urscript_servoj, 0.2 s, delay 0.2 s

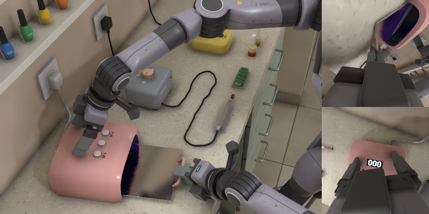R joints 95 19 -106 40 -96 59 -139, 717 -275 105, 50 -13 -85, -24 -97 0, 93. L joints 64 14 -83 80 -110 27 -76, 511 -120 27, 31 -80 -51, 49 -32 81, 7. Torso joints 329. Camera 777 500 882, -25 -69 -68, -92 38 -5
servoj([1.6503, 0.3292, -1.8453, 0.7042, -1.6793, 1.0327, -2.4298]) # right
rq_move(2) # right
servoj([1.1113, 0.2384, -1.4523, 1.4049, -1.9267, 0.4645, -1.3258]) # left
rq_move(236) # left
set_torso([0.329])

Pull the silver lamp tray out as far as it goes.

servoj([1.6311, 0.3174, -1.8447, 0.6777, -1.6705, 1.0305, -2.4511]) # right
rq_move(0) # right
servoj([1.0833, 0.3125, -1.4462, 1.5277, -2.0058, 0.4795, -1.2438]) # left
rq_move(255) # left
